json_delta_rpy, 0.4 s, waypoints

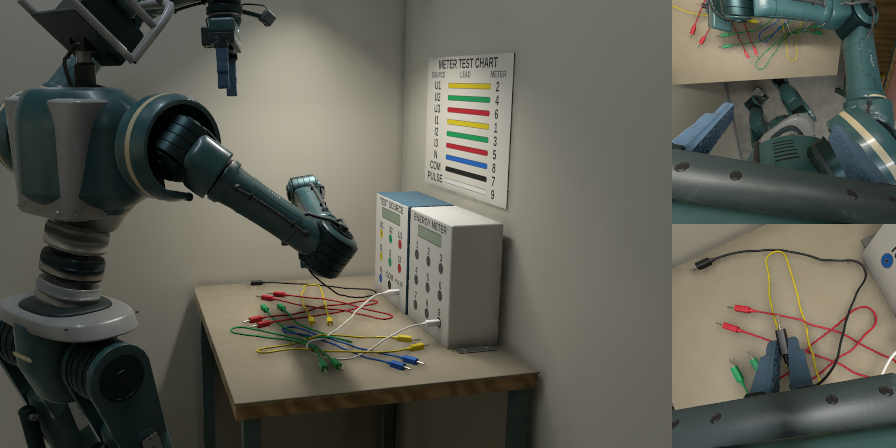R 506 -119 111, 40 30 -86, 67 -74 5, 11. L 257 -132 507, -8 -12 -99, -76 -63 14, 110. Base. Camera -770 -1243 520, 76 62 -19, 63 -77 1

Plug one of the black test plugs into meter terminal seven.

{"right": {"position": {"x": -6.3, "y": -91.0, "z": -7.0}, "rotation": {"roll": 1.3, "pitch": 1.6, "yaw": -45.2}, "grip": 0.00}, "left": {"position": {"x": 0.1, "y": -0.1, "z": -0.1}}}
